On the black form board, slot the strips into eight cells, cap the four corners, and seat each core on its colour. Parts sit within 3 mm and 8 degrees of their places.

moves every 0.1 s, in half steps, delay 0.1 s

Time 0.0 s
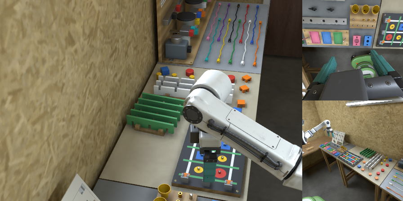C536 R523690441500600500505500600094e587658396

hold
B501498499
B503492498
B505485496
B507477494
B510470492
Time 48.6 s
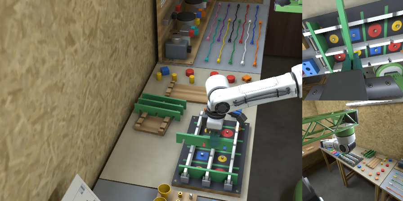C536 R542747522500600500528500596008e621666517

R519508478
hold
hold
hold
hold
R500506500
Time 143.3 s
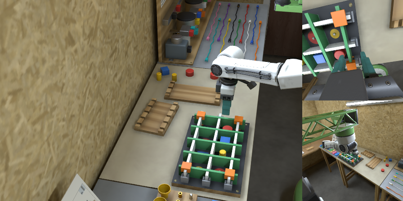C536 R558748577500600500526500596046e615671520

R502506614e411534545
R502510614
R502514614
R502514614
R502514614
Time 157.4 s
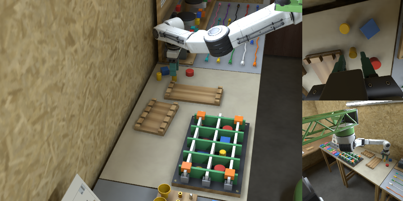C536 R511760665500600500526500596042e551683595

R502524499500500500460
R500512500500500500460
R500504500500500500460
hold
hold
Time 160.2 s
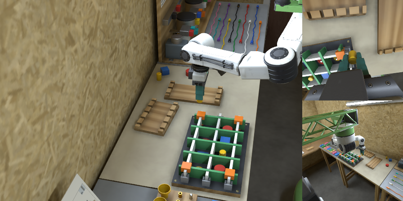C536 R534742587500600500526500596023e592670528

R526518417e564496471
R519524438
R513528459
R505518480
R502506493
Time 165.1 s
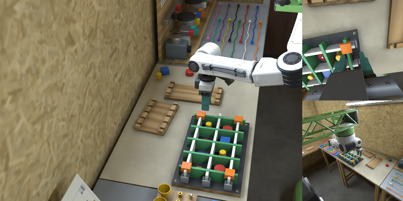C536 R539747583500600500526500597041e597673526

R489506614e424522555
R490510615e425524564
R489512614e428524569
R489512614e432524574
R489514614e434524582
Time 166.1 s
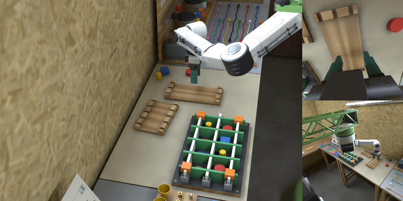C536 R533753643501600500526500597059e561684566

R492518607e470512596
R491516598e476508590
R492514588e482504582
R494512571
R495508554
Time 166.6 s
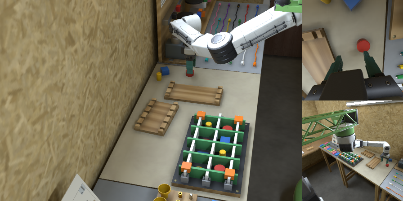C536 R531758670500600499526500597059e553687592

R498504530
hold
hold
hold
hold
R500512500
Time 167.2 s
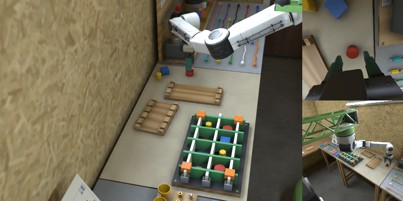C536 R530759678500600500526500597059e552688599

R500524500
R500530500
R500528500500500500460
R500520500500500500460
R500510500500500500460
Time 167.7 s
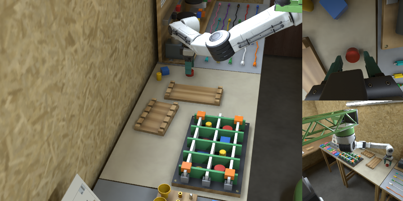C536 R530765678500600500526500597059e553690600

R500504500
R500500500501500502460
R500500500501500502460
hold
hold
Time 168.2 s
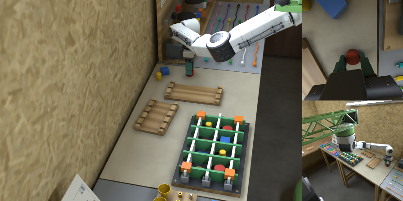C536 R530767678500600500526500597038e554691600

hold
R501480496
R502460487e492478479
R501450468e491474463
R502450449499500498500e497478447
R503452430e504480428
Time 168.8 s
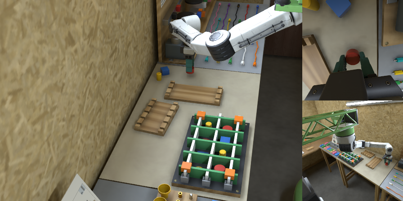C536 R530760675499600500526500597038e553688596

R505456415e511480416
R504464401e521484406
R504470393e529484400
R505478388e537484400
R505482388e545486404
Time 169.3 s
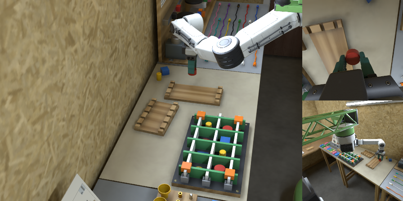C536 R531749651500600500526500596038e557683573

R506486386e552486408
R506488386e557484410
R504492386e561484416
R504494386e562482421
R504496386e568482426
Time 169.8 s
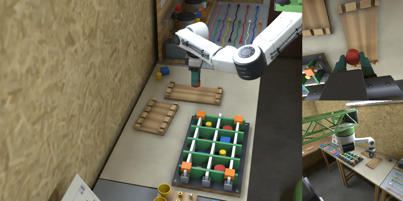C536 R532746621500600500526500597038e571679548

R504496384e570482434
R504498386e570482440
R504500386e570482446
R504500386e570484453
R506502386e567484460
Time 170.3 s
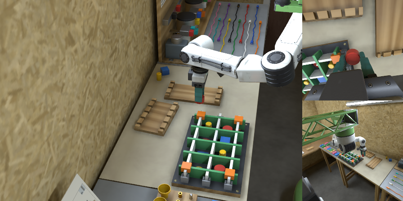C536 R534745590500600500526500596038e590674531

R505504388e561488468
R505506390e559490472
R504508399e550494479
R503508410e541494484
R503510426e528496490
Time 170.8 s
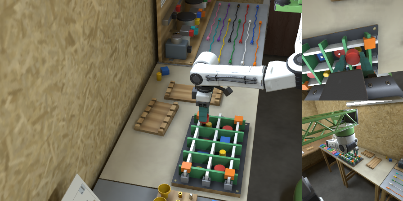C536 R535747560500600500526500596038e606672522

R503512445
R502508470
hold
hold
hold
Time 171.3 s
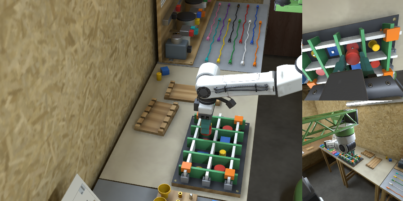C536 R536749548500600500526500597038e611671521

R500506500
R500516500
R498528501
R498536501
R500536500
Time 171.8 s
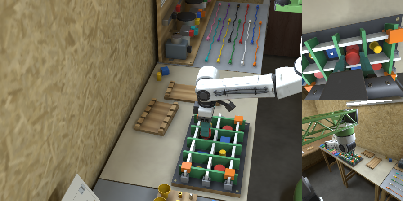C536 R535754548500600500526500597038e611673521

R502532499
R502524501
R501518502
R500514500
R500514500
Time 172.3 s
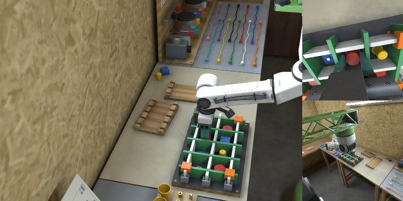C536 R535761548500600500526500596038e610678523

hold
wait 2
R500500500500500500510
R500498500500500500504
hold
hold
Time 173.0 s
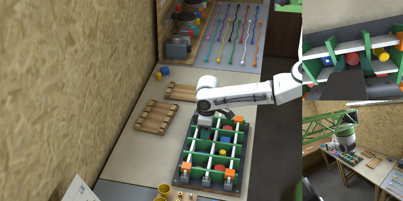C536 R535762548500600500526500596039e610679523

hold
hold
hold
hold
R500486500e499488496
R500470500e500478492
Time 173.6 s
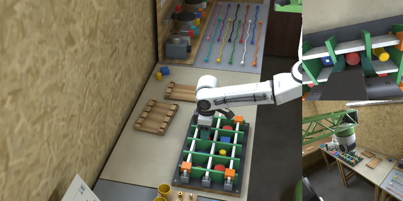C536 R535762548500600500526500596042e610679523

R502458499e502476491
R501454502e502476491
R494456516e493478496
R488464537e480484502
R478472561e465490508
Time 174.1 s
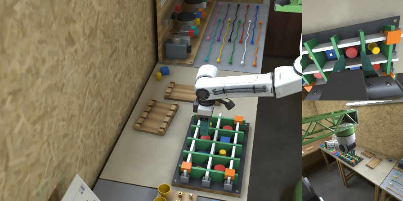C536 R535751551500600500526500596042e610673521

R473480579e451498516
R467488593501500502500e439504526
R463494602e432506532
R463500609
R463502609501500502500
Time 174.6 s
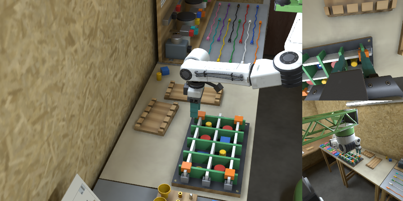C536 R526747574499600500526500596042e596673527

R463504609
R463506609
R461508609e427510565
R462510607501500502500e430506568
R462510607e436510573
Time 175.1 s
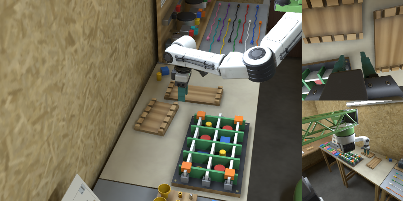C536 R516749603498600500526500597042e576677542

R463512609501500504500e440514580
R463512609e442508586
R462512607e447506588
R462510607e451506596
R462512607501500502500e458504598
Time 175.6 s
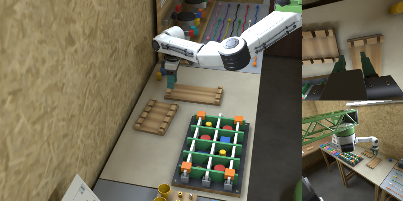C536 R506752632497600501526500597042e559679565

R462512607e463502602
R462512607501500504500e469502607
R465512600e476500605
R470510590e485498598
R475508572e491498584
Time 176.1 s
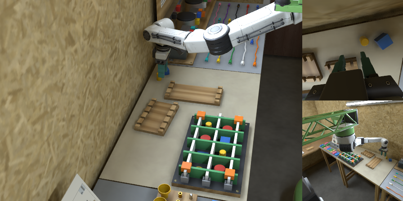C536 R496756660496600501526500597042e550680593

R480504552e497496561
R489502526
R496500509
hold
hold
R500514500
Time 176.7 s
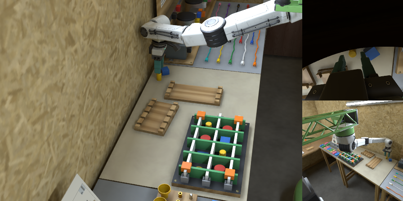C536 R493757669495600501526500597042e548679608

R498528501
R498536501
R499532498501500502460
R502524499501500502460
R500512500500500500460
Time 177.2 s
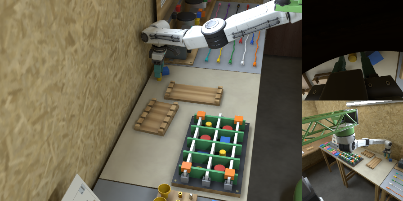C536 R493764669495600501526500597042e550682610

hold
hold
R500498500500500500466
hold
hold
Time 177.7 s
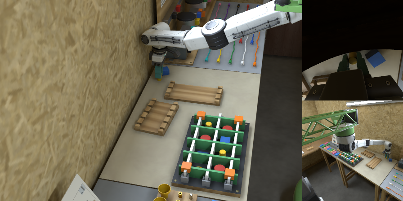C536 R493766669495600501526500596023e550683611

R502500499
hold
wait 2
R500478494
R504458484
R507442460e492474436
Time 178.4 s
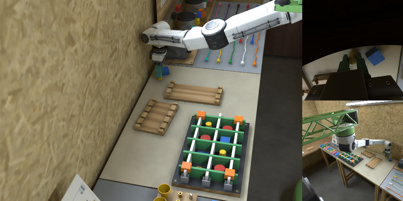C536 R493763668495600501526500597023e550683609

R513440438e497472411
R519444413e505478394
R523452400e516484389
R523464393e524488391
R523472391e532490395
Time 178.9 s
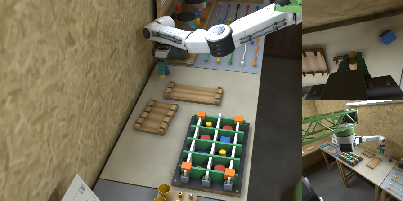C536 R497749648494600501526500596023e550677586

R524482389e539494399
R525486386e545494404
R523490387e549496411
R523492387e553494416
R523494387e558496421
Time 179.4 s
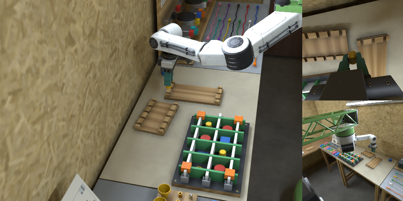C536 R503745618495600502526500596023e561675559

R524496389e560496426
R524500389e561496432
R524500389e563494438
R524500389e566494441
R523500387e564494448
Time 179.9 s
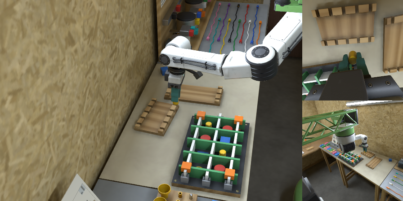C536 R510744588495600501526500596023e577674540

R523502387e563492452
R523502387
R524502389
R524500389
R524502389e552492472
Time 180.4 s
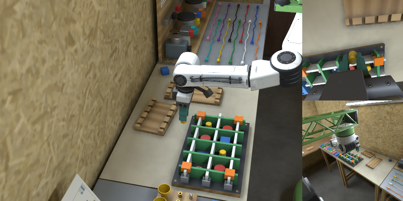C536 R516745558495600502526500596023e594673528

R523504387e548494478
R525504386e542496481
R524506391e537496485
R522506396e528498490
R520508405e521500494
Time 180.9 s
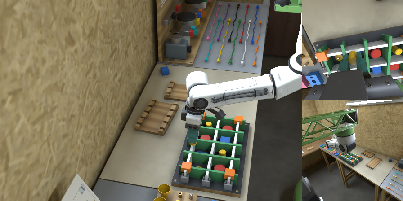C536 R522746528495600502526500596023e606672522

R517508422e513502496
R513508444e508502498
R506504471
hold
hold
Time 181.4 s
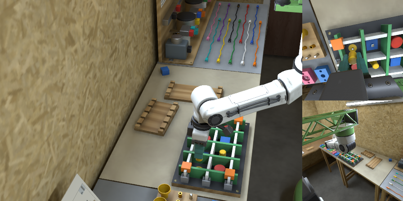C536 R526748513495600501526500596023e609672522

hold
R500508500
R500516500
R500528500
R500536500
R500538500
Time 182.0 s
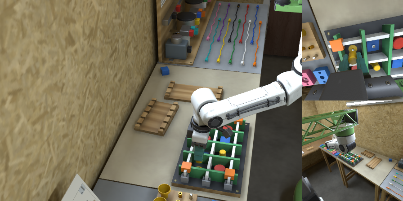C536 R526751513495600501526500597023e608674522

R500532500
R500524500
R501520502
R500516500
R500514500
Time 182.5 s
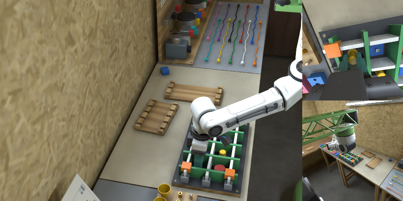C536 R526759513495600501526500596023e607679524

R500506500
hold
hold
R500500500500500500511
hold
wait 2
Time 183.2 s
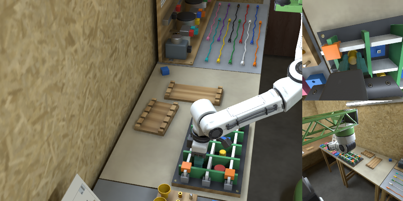C536 R526761513495600501526500597024e607680525

hold
hold
hold
R500480500
R501462502e509476489
R501446502e508468485
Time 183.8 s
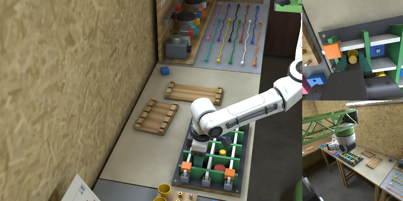C536 R525759513495600501526500596034e607679524

R500440506e509468487
R496444530502498499500e505472490
R493454560502494499520e500478494
R486470587500492500500e489488499
R483484605499492498500e479496506
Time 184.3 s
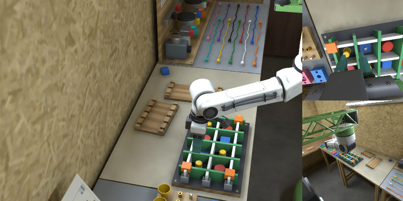C536 R524745522495600502523500597034e609671521

R483496613501490498500e468502511
R484502615501490498500
R486506615500490500500
R483508613500490500500
R483510613501490498500e452510527
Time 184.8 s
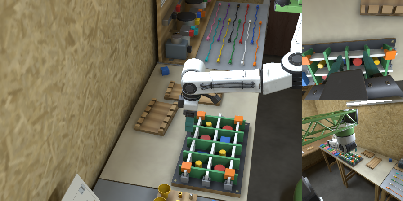C536 R520745552496600501515500599054e601672525

R483510613501490498500e443510533
R483510613500490500500e444514537
R483510613500490500500e441514542
R483512613501490498500
R482512611501490498500
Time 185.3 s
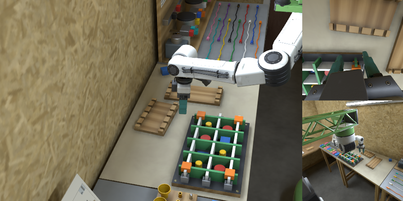C536 R515748582497600501505500600054e586676534

R482512611500490500500
R485512613500490500500e441512563
R485510613500490500500e442510567
R483512613500490500500e444512573
R483512613502490499500e446514580
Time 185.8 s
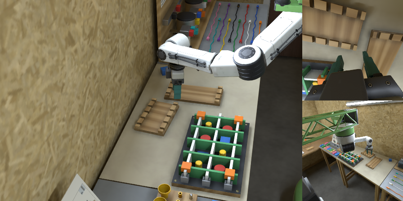C536 R511751612498600500496500600054e570680550

R483510613502490499500e449508584
R484510611500490500500
R485512613500490500500
R483512613500490500500
R483512613500490500500e466500604
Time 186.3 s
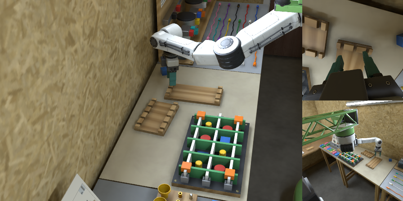C536 R506755643499600500486499599054e556683574

R483512613500490500500e471496608
R482510611500490500500e479496612
R484510609500490500500e487496614
R484510603500490500500e495494612
R489508582e500494594
